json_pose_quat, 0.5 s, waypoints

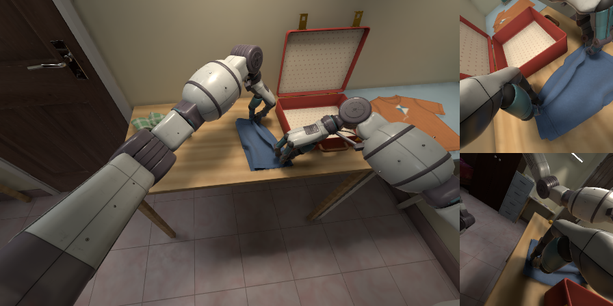R 574 -243 36, -1 32 -95, -1 95 32, 0, tips 18 49 153, 30 64 155, 4 64 154. L 790 -175 38, -1 28 -96, -2 96 28, 0, tips 21 -47 154, 29 -65 156, 5 -63 154. Base. Head -6 54. Camera 210 -8 599, 59 -6 -81, -10 -99 0
{"right": {"position": [0.574, -0.243, 0.036], "rotation": [0.003, 0.004, -0.987, -0.160], "gripper": 0.000, "thumb": [0.018, 0.049, 0.153], "index": [0.030, 0.064, 0.155], "middle": [0.004, 0.064, 0.154]}, "left": {"position": [0.790, -0.175, 0.038], "rotation": [0.004, 0.010, -0.990, -0.140], "gripper": 0.000, "thumb": [0.021, -0.047, 0.154], "index": [0.029, -0.065, 0.156], "middle": [0.005, -0.063, 0.154]}, "base": [0.000, 0.000, 0.000], "head": [-0.104, 0.942]}

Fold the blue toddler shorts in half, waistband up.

{"right": {"position": [0.573, -0.246, 0.035], "rotation": [0.003, 0.004, -0.995, -0.095], "gripper": 0.046, "thumb": [0.021, 0.025, 0.153], "index": [0.030, 0.090, 0.154], "middle": [0.006, 0.091, 0.154]}, "left": {"position": [0.790, -0.176, 0.037], "rotation": [0.006, 0.010, -0.997, -0.080], "gripper": 0.045, "thumb": [0.022, -0.025, 0.153], "index": [0.030, -0.090, 0.154], "middle": [0.006, -0.091, 0.154]}}
